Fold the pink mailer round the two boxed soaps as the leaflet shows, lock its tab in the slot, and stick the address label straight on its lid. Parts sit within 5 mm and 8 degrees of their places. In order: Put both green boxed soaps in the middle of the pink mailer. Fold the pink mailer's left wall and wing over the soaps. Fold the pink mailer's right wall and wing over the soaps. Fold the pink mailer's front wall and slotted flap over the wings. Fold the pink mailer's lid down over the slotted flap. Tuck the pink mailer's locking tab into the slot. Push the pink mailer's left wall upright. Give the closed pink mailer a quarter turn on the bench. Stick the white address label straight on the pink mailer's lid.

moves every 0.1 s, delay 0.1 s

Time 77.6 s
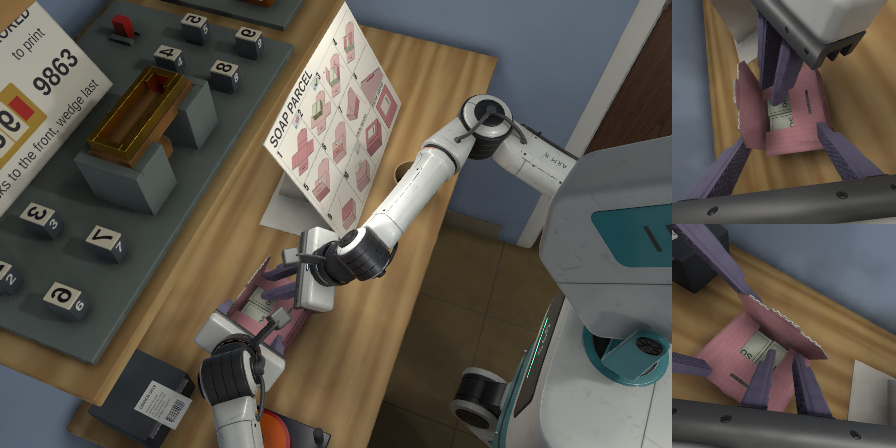C557 R465730364439578516504482598025e556673409 L460727346495579561580539455093e487684235

R495503492495482494500
R496502492495482494493
R496502492496482494500
R496503493496482495496
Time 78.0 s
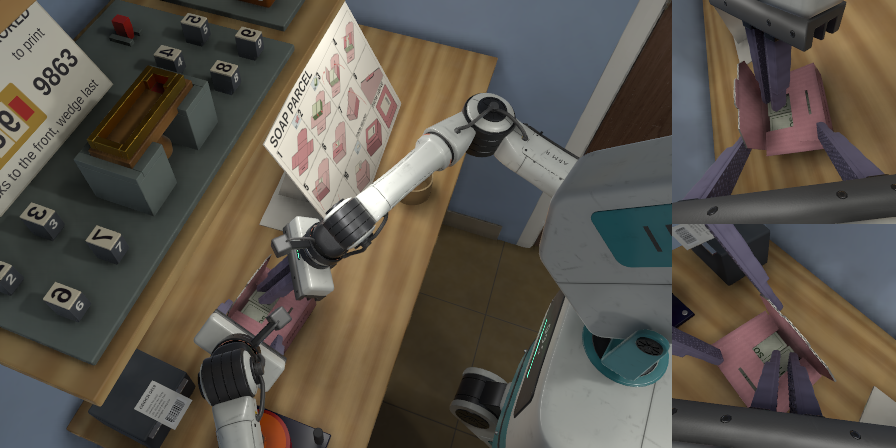C557 R464730361445583495476490597012e558676412 L460727346495579561580539455093e487684235

R497503492495482495500
R498504494495484494500
R497507496497489496500
R496512499499495498500
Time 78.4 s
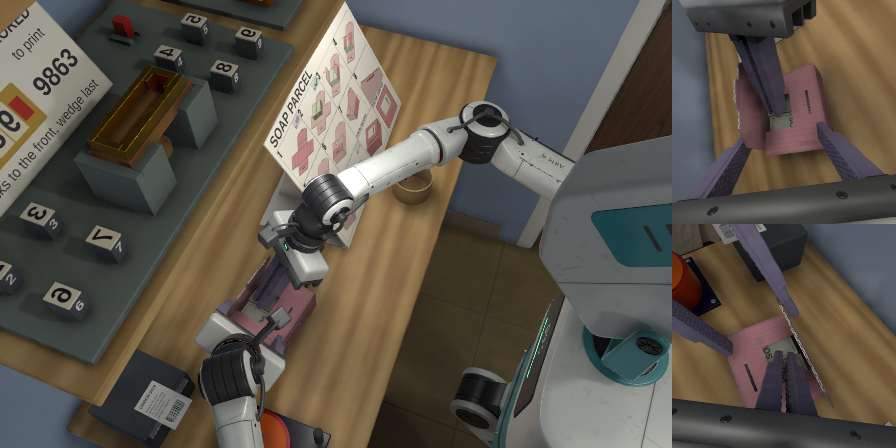C557 R462731358455586476453500588006e557680412 L460727346495579561580539455093e487684235

R497512500500498500500
R499509501
R500507502
R501507503
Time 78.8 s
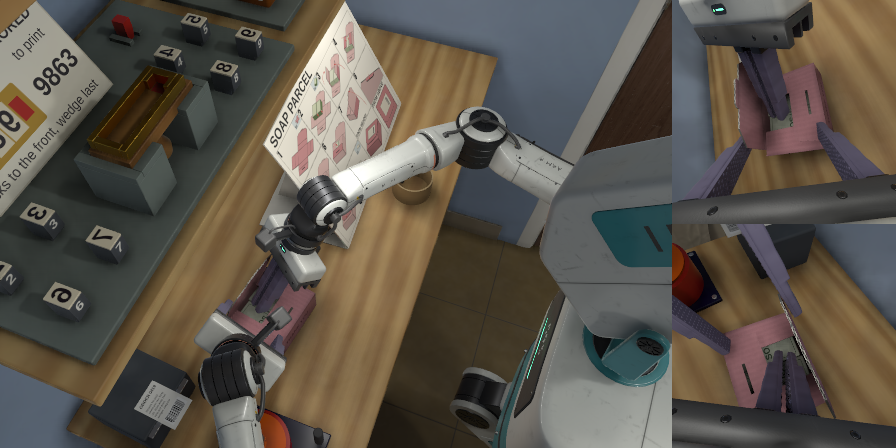C557 R462734358456586474450500587006e556683412 L460727346495579561580539455093e487684235

R502507504
R502507506
R503507507
hold
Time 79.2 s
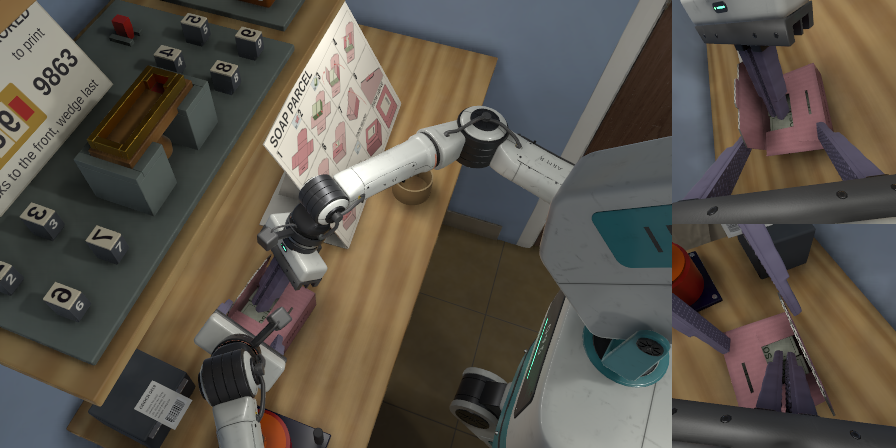C557 R462734358455586474450500587005e557683412 L460727346495579561580540455093e487684235

R501504503
R501500502
R501494502
R501488503500500500512
